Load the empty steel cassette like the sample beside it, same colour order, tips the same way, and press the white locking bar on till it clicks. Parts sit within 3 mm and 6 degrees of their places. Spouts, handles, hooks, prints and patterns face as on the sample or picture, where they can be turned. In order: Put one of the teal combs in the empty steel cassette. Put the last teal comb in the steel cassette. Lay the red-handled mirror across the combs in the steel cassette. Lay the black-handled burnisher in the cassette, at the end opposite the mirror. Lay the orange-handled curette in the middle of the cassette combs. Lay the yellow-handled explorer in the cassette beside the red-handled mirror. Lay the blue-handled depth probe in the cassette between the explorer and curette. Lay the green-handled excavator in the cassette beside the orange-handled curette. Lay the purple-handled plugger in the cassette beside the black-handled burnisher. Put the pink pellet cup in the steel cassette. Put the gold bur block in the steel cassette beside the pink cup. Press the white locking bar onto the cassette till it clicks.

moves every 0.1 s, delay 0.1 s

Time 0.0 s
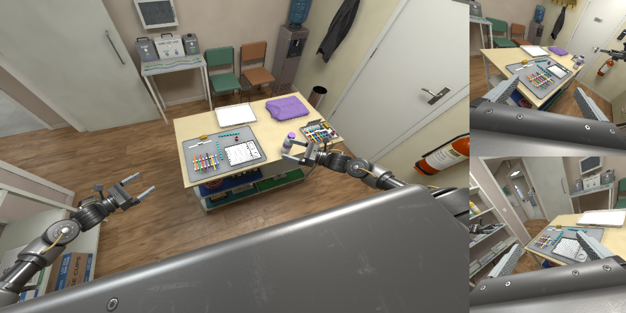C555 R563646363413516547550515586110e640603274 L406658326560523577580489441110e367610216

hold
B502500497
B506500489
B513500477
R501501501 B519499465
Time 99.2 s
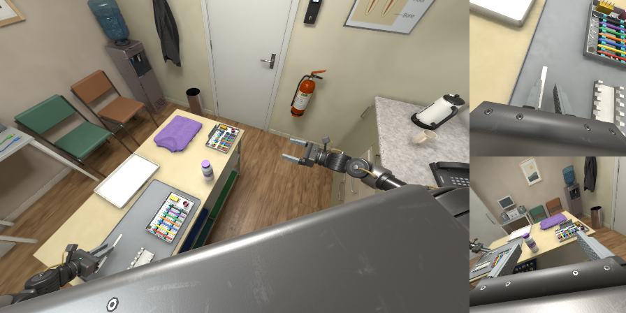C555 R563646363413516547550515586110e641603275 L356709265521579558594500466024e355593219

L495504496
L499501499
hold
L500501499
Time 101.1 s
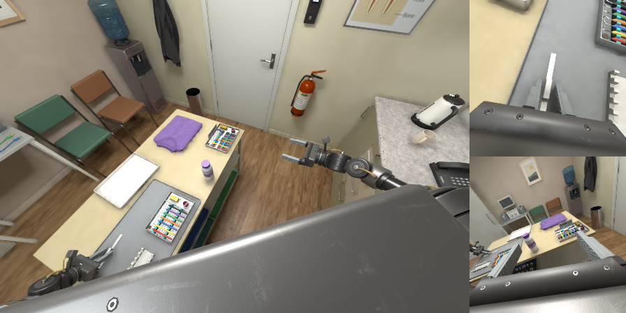C555 R563646363413516547550515586110e640603275 L354716262520578559594500467024e360601219

hold
hold
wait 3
L500496500
L502492501
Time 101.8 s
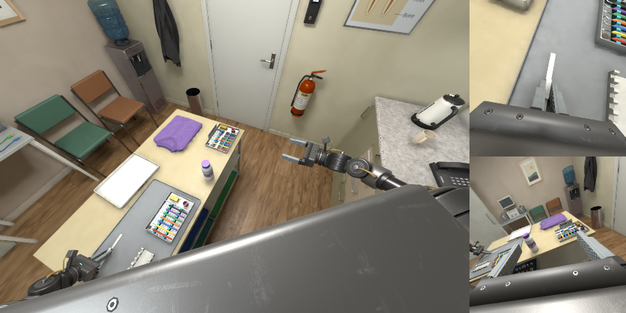C555 R563646363413516547550515586110e641603275 L354716263520578559594500467010e360601219

L511486506
L523484513500501500500
L534482520500502500500
L541484524
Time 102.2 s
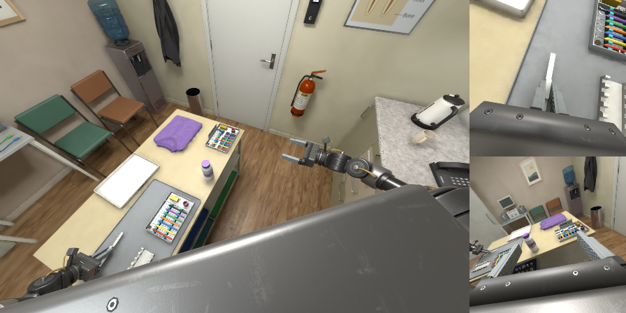C555 R563646363413516547550515586110e641603275 L360711266520578559594501467010e355593220

L545486525500502500500
L545488526
L545490526500502500500
L546492527
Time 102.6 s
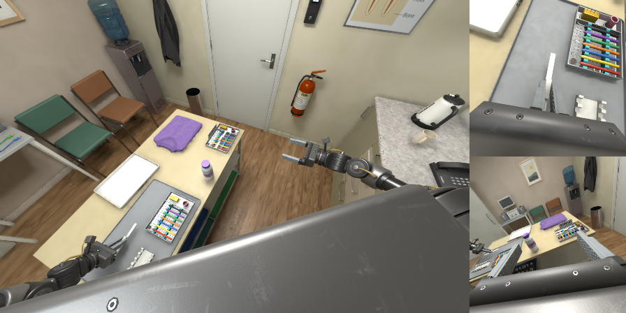C555 R563646363413516547550515586110e640603274 L377706276521579558594501465010e353590224

L547496527500502499500
L547499527e508512523
L547501526500502499500
L546503526
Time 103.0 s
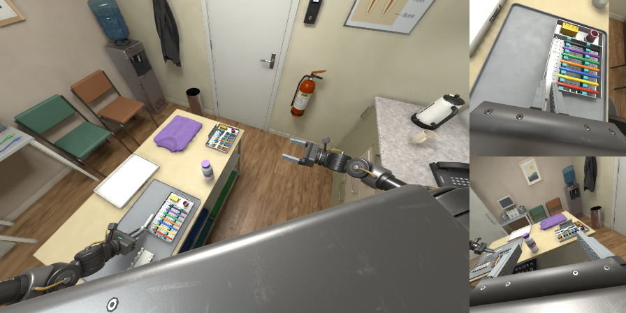C555 R563646363413516547550515586110e641603275 L396704287523578558593500463010e356594233

L544506525500501500500
L541508523500501500500
L528508516
L517508509500501500500
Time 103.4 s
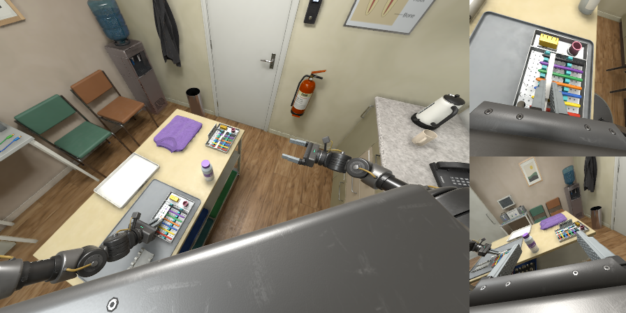C555 R563646363413516547550515586110e641603274 L413707297524578557592500461010e363602241

L507505503
L502503501
L500501501
hold
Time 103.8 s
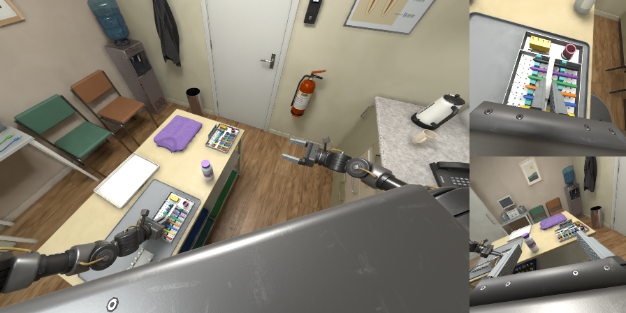C555 R563646363413516547550515586110e641603275 L416708298525578557592500460010e364604242

hold
hold
hold
L500501500
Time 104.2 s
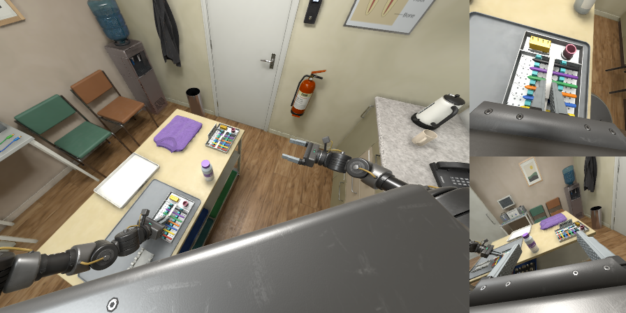C555 R563646363413516547550515586110e640603274 L416709298525578557592500460010e364604242

L500503500500500501500
L500504500
L500504500
L500505500
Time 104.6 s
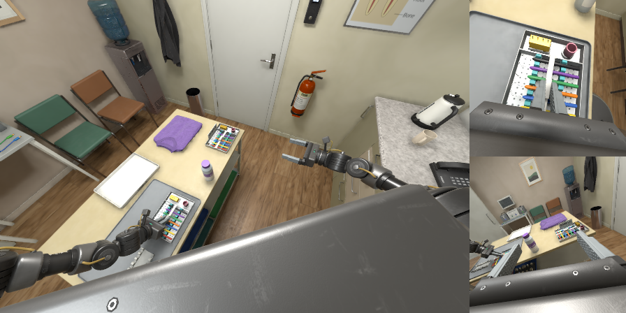C555 R563646363413516547550515586110e640603274 L416710299524579557592501460010e365605243

L500505500
L500503500
hold
hold
L500505500
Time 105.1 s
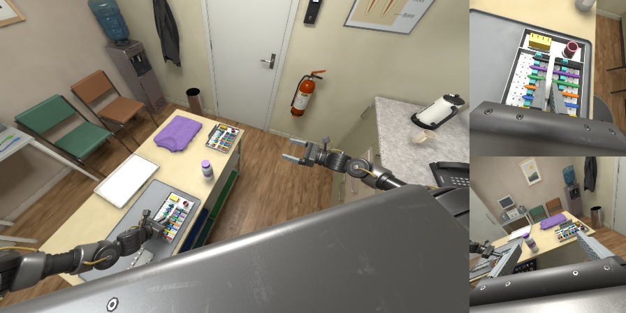C555 R563646363413516547550515586110e640603275 L416711299524578557592500460010e365605243

L500507500
L500509500
L500511501
L500513501
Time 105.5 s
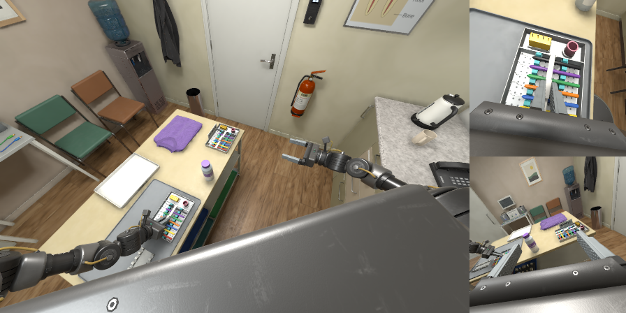C555 R563646363413516547550515586110e640603275 L416711299525578557592500460010e365606243

L500515501
L500516501
hold
hold
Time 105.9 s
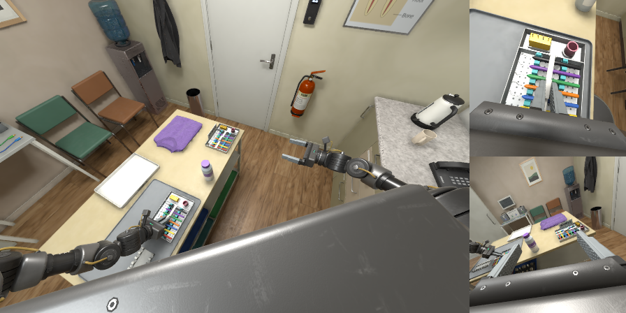C555 R563646364413515548550515586110e639603276 L415711300525578558592500460010e365606244

L500510500
L500505500e502501505
L500501500
L500498500
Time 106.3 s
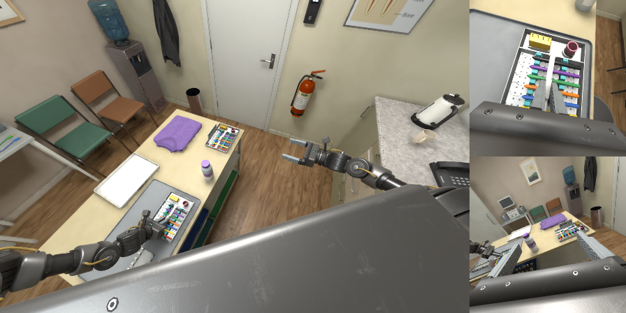C555 R563646363413516547550515586110e641603274 L416711298524578558592500460010e366605243

hold
hold
L500498500
hold
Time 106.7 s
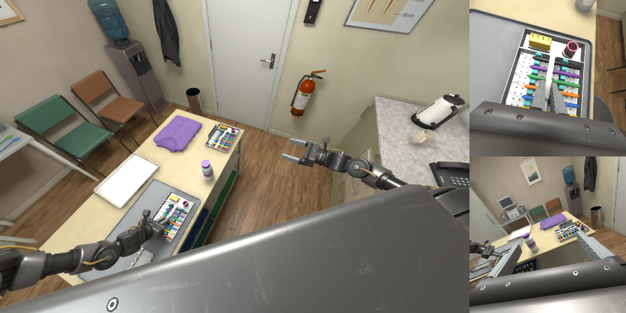C555 R563646363413516547550515586110e641602275 L416711298524578557592500460010e365605243

hold
hold
L500500500
hold
hold
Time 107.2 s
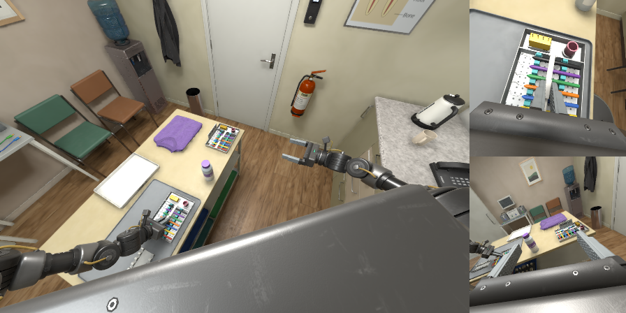C555 R563646363413516547550515586110e641603275 L416711299524578557592500460010e366605243

hold
L500499500500500500512
hold
hold
hold
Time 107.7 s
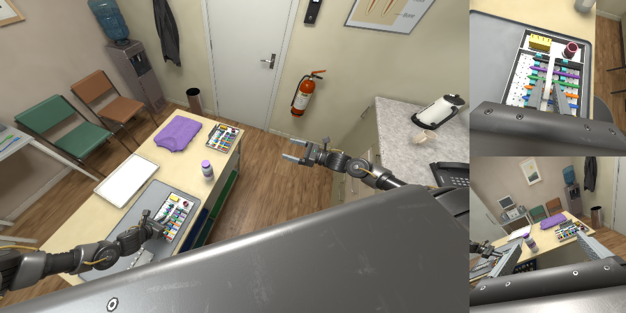C555 R563646363413516547550515586110e640603275 L416711299524578557592500460022e365605243

hold
L500497499
L500491499499500500538
L499483498
L498475497
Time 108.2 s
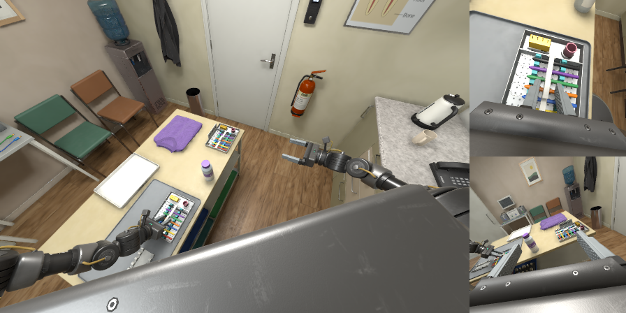C555 R563646363413516547550515586110e641603274 L416708298524579557592500460044e363602243

L496467490
L493460483
L490457477
L490456477
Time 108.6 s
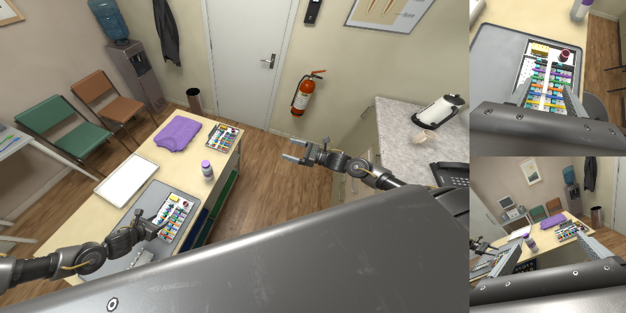C555 R563646363413516547550515586110e640603274 L414694293524579556592500460060e355592235

L490458477
L491459479
L493468484e489473479
L495478489
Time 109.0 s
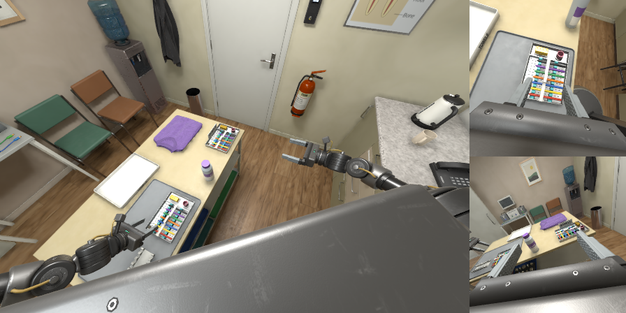C555 R563646363413516547550515586110e640603275 L410677285524579557592500460060e349579224

L497489494
hold
hold
hold
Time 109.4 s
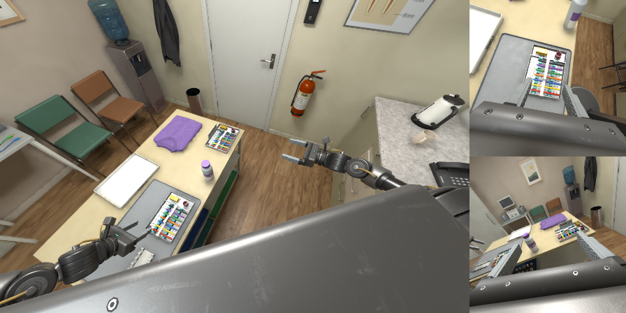C555 R563646363413516547550515586110e640603275 L409673282524579557592500460060e348577222

hold
hold
hold
hold
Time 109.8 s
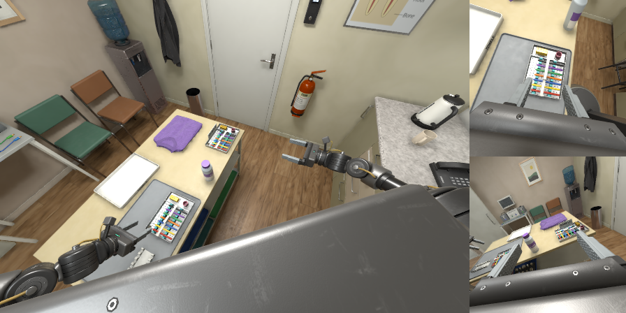C555 R563646363413516547550515586110e640603275 L409673282524579557592500460060e348577222

hold
hold
hold
hold
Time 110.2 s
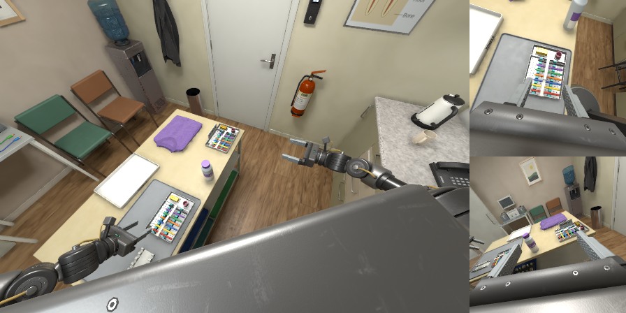C555 R563646363413516547550515586110e640603275 L409673282524579557592500460060e348577222

done
